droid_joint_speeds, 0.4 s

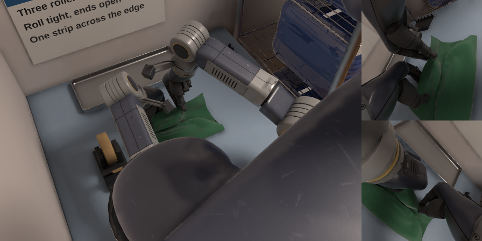R joints -18 41 -13 67 2 -93 24, 524 6 909, -37 -4 -93, 92 9 -37, 0, tips 10 43 125, 17 51 126, 6 46 63, -10 43 56, -22 42 51. L joints -15 28 12 74 19 -77 -45, 548 77 869, -4 3 -100, -67 74 5, 30, tips 15 -25 124, 24 -69 126, 6 -69 125, -10 -40 66, -21 -39 60. Torso joints 660. Base. Camera -54 265 1643, 57 -25 -78, -44 -90 -3

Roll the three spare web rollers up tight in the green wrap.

[0.00, 0.00, 0.00, 0.00, 0.00, 0.00, 0.00, 1.00, 0.000, 0.000, 0.000, 0.000, 0.000, 0.000, 0.000, 0.000, 0.000, 0.000, 0.000, 0.000, 0.000, 0.000, 0.000, 0.00, 0.00, 0.00, 0.00, 0.00, 0.00, 0.00, 0.88, 0.000, -0.016, 0.000, 0.000, 0.022, 0.000, 0.000, 0.017, 0.000, 0.000, 0.000, 0.000, 0.000, 0.000, 0.000, 0.000, 0.000, 0.000, 0.000]
